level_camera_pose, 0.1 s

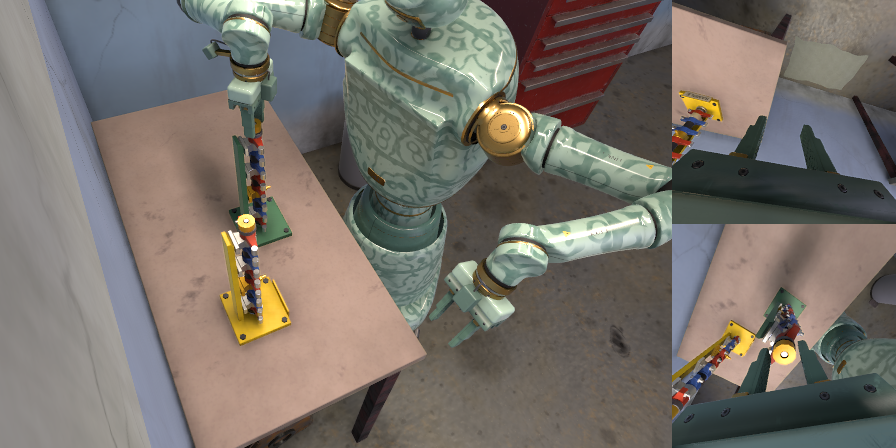R -106 683 757, 0 100 -1, 27 1 96, 39. L 267 812 394, -38 90 -22, 51 0 -86, 48. Base. Camera 1018, 7 80 60, 100 -8 0
R474671439500600499527501596039 L567703349462590478551500414048 B500500500

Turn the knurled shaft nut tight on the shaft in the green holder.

R474671439500600499480501598039
